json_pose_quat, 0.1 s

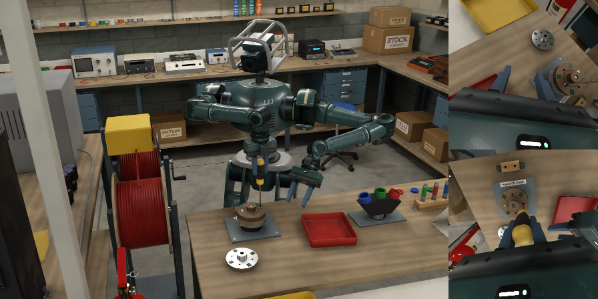R 454 108 248, 0 0 -100, -59 81 0, 29. L 487 250 159, 67 -23 -71, -32 -95 0, 50. Base. Camera 1789 441 962, -86 -30 -42, -32 95 -3
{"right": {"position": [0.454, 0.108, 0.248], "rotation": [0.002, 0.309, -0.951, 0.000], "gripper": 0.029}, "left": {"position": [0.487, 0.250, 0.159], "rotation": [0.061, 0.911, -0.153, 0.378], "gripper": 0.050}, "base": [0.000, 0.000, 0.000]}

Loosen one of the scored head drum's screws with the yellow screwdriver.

{"right": {"position": [0.456, 0.108, 0.245], "rotation": [0.002, 0.552, -0.834, 0.000], "gripper": 0.000}}
